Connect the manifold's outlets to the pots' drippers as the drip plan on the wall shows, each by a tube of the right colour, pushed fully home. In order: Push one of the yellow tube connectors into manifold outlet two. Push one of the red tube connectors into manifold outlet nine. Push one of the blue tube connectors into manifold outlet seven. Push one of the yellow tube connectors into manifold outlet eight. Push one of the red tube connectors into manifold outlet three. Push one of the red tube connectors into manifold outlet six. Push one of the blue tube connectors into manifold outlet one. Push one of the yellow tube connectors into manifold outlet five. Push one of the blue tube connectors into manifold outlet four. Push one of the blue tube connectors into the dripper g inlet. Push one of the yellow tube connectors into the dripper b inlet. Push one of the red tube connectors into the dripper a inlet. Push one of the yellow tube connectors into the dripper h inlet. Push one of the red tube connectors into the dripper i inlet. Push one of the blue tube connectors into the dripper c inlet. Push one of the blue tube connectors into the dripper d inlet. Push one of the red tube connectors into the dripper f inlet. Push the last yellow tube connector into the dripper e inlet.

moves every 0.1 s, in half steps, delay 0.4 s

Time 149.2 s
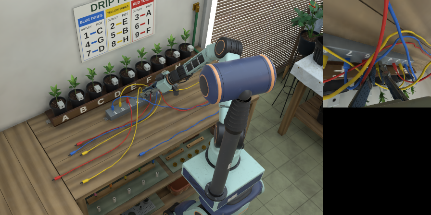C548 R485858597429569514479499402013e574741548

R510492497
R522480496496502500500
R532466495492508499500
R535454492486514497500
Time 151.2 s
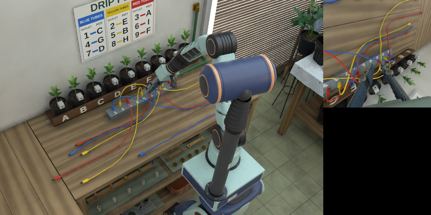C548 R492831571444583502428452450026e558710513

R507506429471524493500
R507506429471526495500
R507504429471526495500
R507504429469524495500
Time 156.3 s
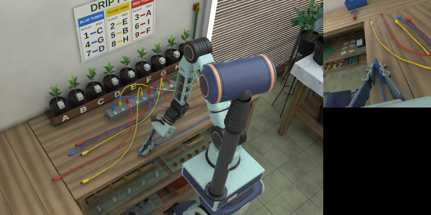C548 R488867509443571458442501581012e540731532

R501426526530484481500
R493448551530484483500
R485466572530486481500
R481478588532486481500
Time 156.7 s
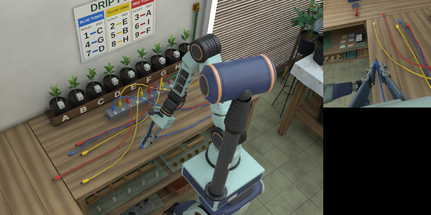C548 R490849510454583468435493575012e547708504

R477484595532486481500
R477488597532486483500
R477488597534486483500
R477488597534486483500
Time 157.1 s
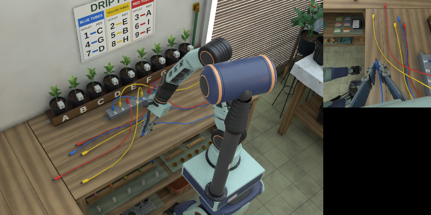C548 R488839520467592481426487566012e549705494

R479488593532486481500
R479488594532486481500
R479488594534486483500
R477486597534484483500
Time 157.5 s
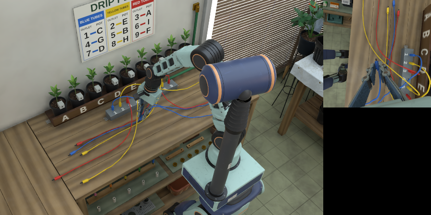C548 R483835542482598504417483553012e539708493

R477490593534486481500
R482502580532486481500
R485516568534484483500
R487534552534484483500
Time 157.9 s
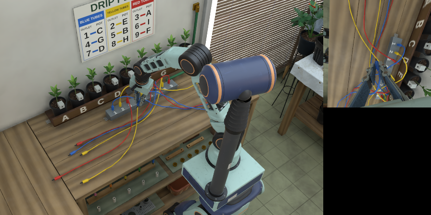C548 R479832563494596526409484539012e528713493

R488550537534486483500
R491556531532486483500
R493556527530486483500
R496552520525488486500
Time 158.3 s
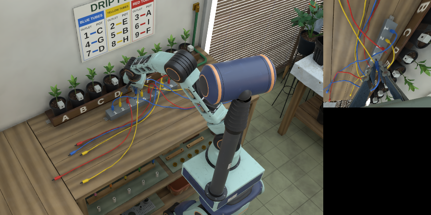C548 R475833580503588548404489526012e515722489

R497544514517492490500
R501536508
R502528504
R502518502
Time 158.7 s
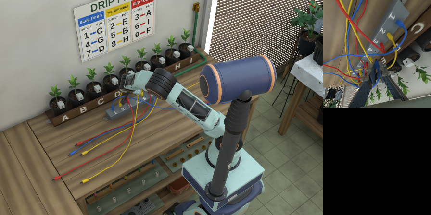C548 R473845586507574566401497515012e498738479

R502510500
hold
hold
hold
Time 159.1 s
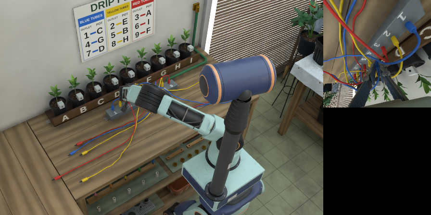C548 R473851587508570571401499512012e493746477

hold
hold
hold
hold
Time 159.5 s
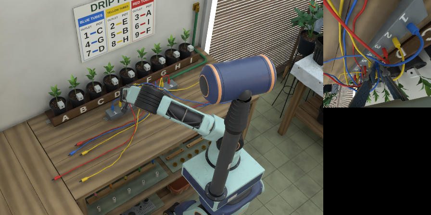C548 R473852587508571570401499512012e493746477

R498502502
R498504502502500498500
R498508500
R498512500502500498500
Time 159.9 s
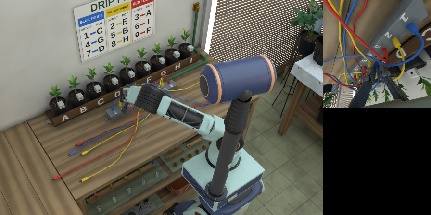C548 R473852587508571570401499512012e493746477

R498518500500500498500
R498522500
R500522500
R500524500
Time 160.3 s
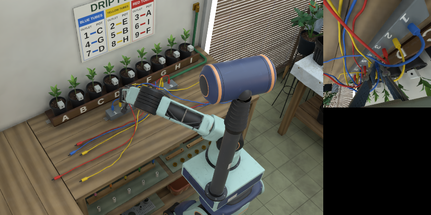C548 R472853587509570571401500512012e492748476

R500524500
R500526498
R500526498
hold
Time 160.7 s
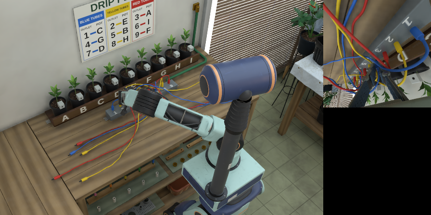C548 R472857588509570571401501512012e491751476

R500518496
hold
R500512496
R500508498
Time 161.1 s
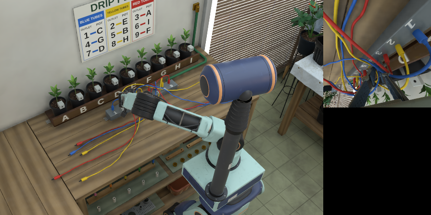C548 R472858587509568572401501512012e490753475

R500502500
R500498502
hold
hold
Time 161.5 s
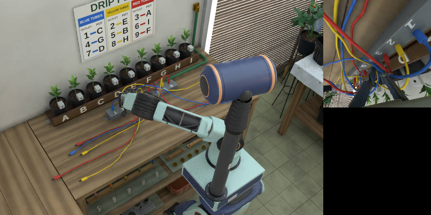C548 R472858587509569572401501512012e490753475

R500498500
R500498500500500500513
hold
hold
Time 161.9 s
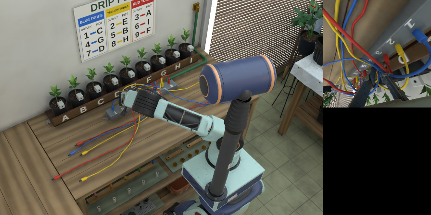C548 R472858588509570571401501512012e491751477

hold
hold
hold
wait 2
R500500498
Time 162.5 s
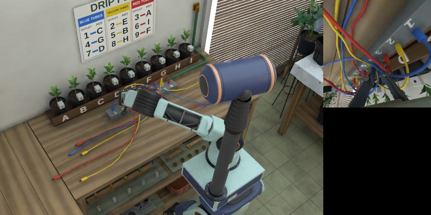C548 R472858588509570571401501512023e491751477

R499494492
R498484484
R497464470500504500500
R496446460498508502500
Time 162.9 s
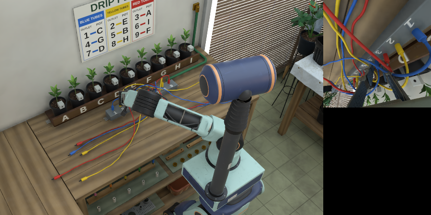C548 R472858588509570571401501512026e491751477

R505426465496510502500
R516414482494514503500
R534416503494516505500
R552428517494516505500
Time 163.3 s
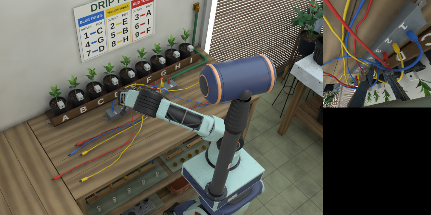C548 R471851582511570570401500515026e494745472

R574452521492518503500
R592476519492518503500
R602496518494516505500
R606502516496516504500
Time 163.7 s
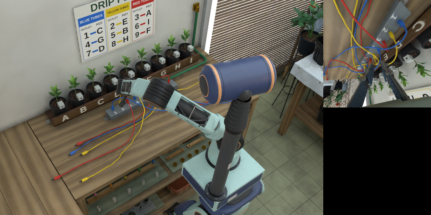C548 R477835580515573567403498523026e501733472

R612504515494516505500
R610504515494516505500
R608504513494516503500
R610504513492518503500
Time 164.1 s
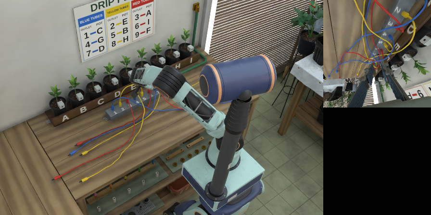C548 R499830584521577560407496537026e512722478

R608504513492516505500
R610504515494516505500
R610504513494516503500
R608504513494516503500
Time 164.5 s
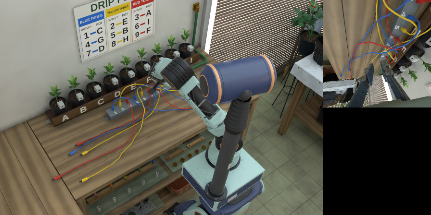C548 R520831587524580555411495546026e517718483

R610504515494518505500
R612504515494518505500
R608504513494516505500
R610504513494516505500
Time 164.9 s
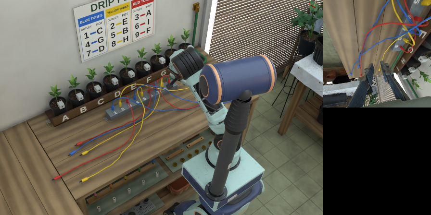C548 R544832590528583548418495557026e526714491

R608504513494516505500
R608504513492516505500
R610504515492516503500
R608504515494516503500
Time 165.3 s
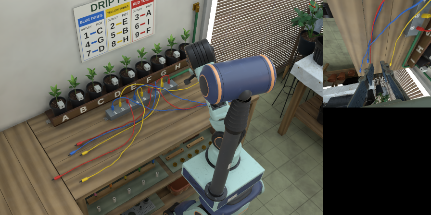C548 R571833593530587540427494568026e540711504

R608504513494516505500
R606508516494516505500e568510541
R596522521496514504500e559522550
R585540526496516504500e546536560
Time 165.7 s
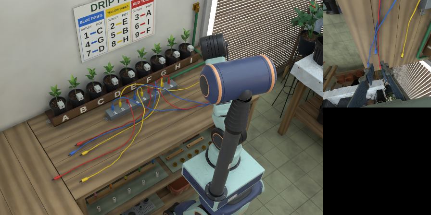C548 R594834597532590531436496577026e553711514

R569558529494516505500
R553572531494516505500
R534576523496514504500
R519572514496514502500
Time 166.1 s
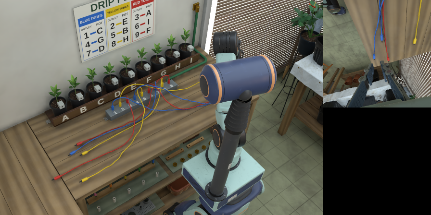C548 R613838600531592525444497583026e563714521

R509556507498510502500
R502542502498506500500
R500524500500504500500
R498510500
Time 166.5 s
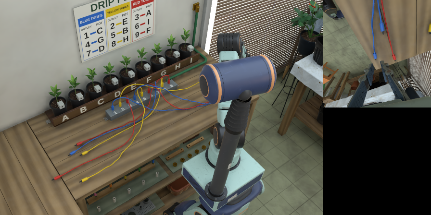C548 R624853606530594517454499589026e571726536

hold
hold
R500500500
hold
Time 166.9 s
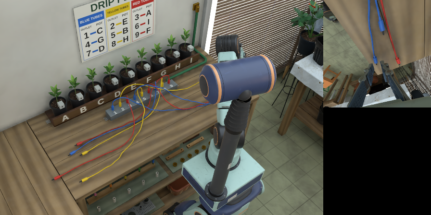C548 R624861606531594514459500591026e571733542

R500502500
R498508496500504500500
R495514494500508500500
R495524494500508500500
R496532496500508500500
R498530498
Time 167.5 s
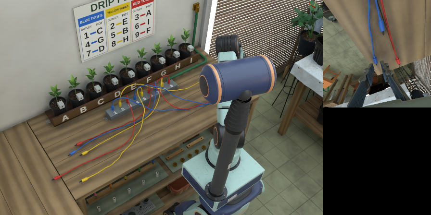C548 R624862606531594514460500592026e571734543

R500522498
R500512500
hold
hold
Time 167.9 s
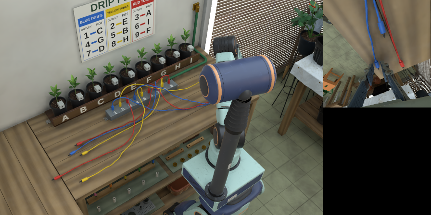C548 R623868605532594512465500594026e569738546

R500506498498500500490
R500506498498500500490
R500506498500500500490
R502506496500500500481
hold
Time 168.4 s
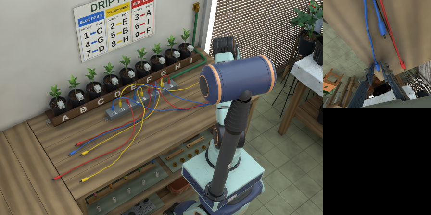C548 R623868605532594512465500594026e569738546

hold
hold
hold
hold
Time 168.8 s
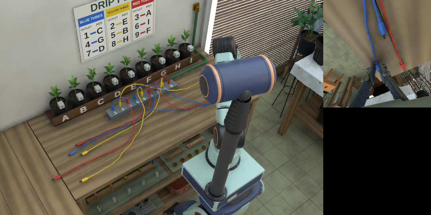C548 R623869605532594513465499594013e569738546

hold
R500496498
R500484500500498500500
R500454502500490500500
R500428502500482500500
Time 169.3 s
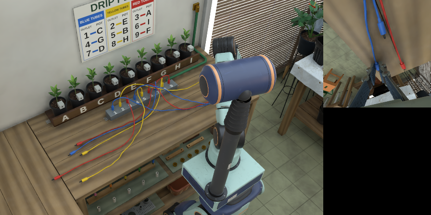C548 R623869605532594512465500594013e569738546

R498408502500474500500
R492402505500468500500
R474408517498464500500
R453428529498464500500
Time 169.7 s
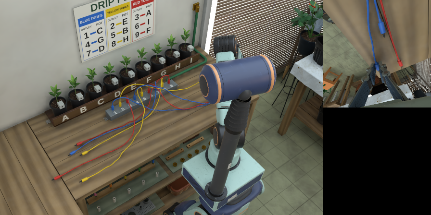C548 R623862605531594514460500592013e570735544

R430444543500464500500
R417454550500462500500
R411458553500462500500
R411462553500464500500
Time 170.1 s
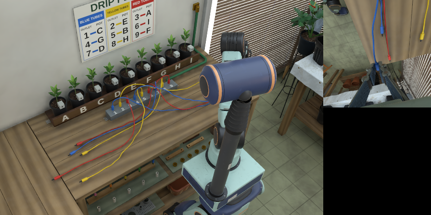C548 R619842608527594521439500579013e573722532

R406468545500464500500
R399474536500462500500
R396482522500462500500
R393490511500462500500
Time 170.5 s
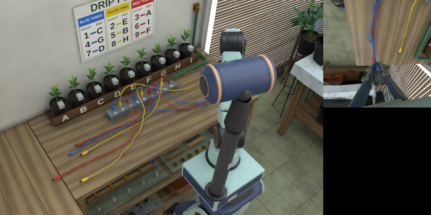C548 R601832618520594527419500559013e571718528

R388496505500464500500
R386498503500462500500
R390498505500464500500
R388496505500464502500
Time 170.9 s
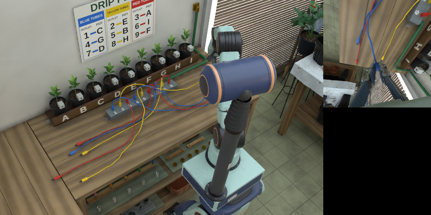C548 R577827625511594532405501531013e567718526

R388498503500464502500
R388498501500462500500
R394502502500462500500
R402506506500462500500e496518522
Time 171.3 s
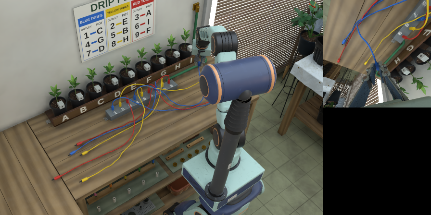C548 R555827626504594534400501507013e563718526

R427520509500464502500e505524532
R449536515500464502500
R470550517500464502500
R482554518500466500500
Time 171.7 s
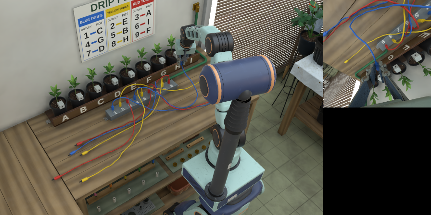C548 R529827627493594533403502475013e559721529

R488544519500472500500
R488532521500478500500
R488516517
R489506513
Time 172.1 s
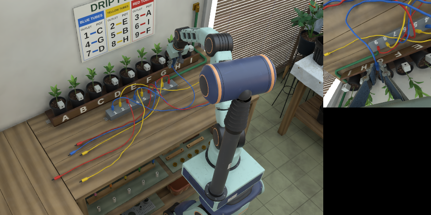C548 R521835630486594530411501454013e560727536

R491500509
R497500506
hold
hold
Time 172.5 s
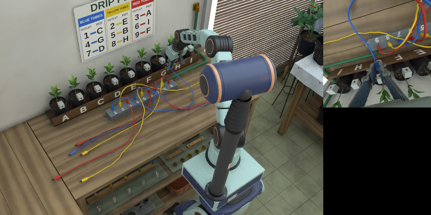C548 R518841634482594528418501442013e562734543

hold
R498500504500498500500
R497500508
R495500515
R494500517
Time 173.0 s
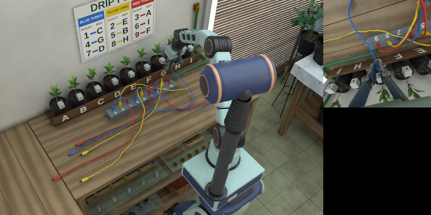C548 R518841635482594528418501443013e562735543

R492500519
R488500519
R488500517
R486500519
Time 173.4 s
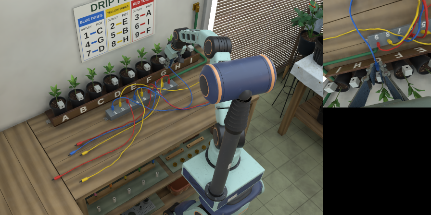C548 R517841637481594528419501442013e561737544

R486500519
R486500519
hold
hold
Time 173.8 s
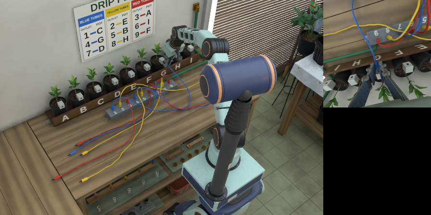C548 R515840640482595527419501442013e559741547

R495500509
R497500506
R500500502
R502500498
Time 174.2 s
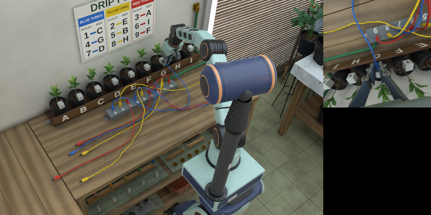C548 R514840642482595526419501442013e558743548

R502500496
hold
hold
R502500498498500498513
